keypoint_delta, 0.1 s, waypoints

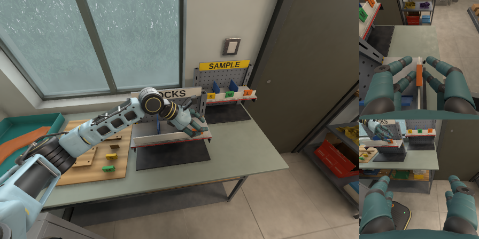R 419 344 -30, -24 48 85, 97 5 25, 112, tips 19 -66 131, 19 66 131, -19 66 131, -19 -66 131. L 78 408 381, 74 66 13, 16 1 -99, 26, tips 18 21 131, 19 -21 131, -19 -13 133, -19 14 133. Base. Head 11 44. Camera 611, 0 69 72, 100 0 0

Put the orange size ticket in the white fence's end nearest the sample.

R501500500498499499498501501 L499483498501501495499501507t500504500i500496500m500496500r500502500 B500500500 E500499
